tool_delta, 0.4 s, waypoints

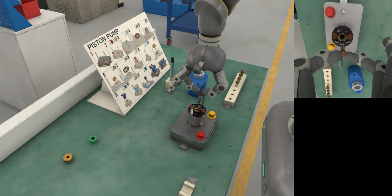R 173 457 618, 0 100 0, -86 0 51, 7, tips 0 -16 158, 30 95 177, 0 14 160, -30 94 177. Base. Camera 609, -1 61 79, 100 1 0

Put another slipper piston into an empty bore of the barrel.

R499498526501498499493t500507496i500500500m500490495r500500500
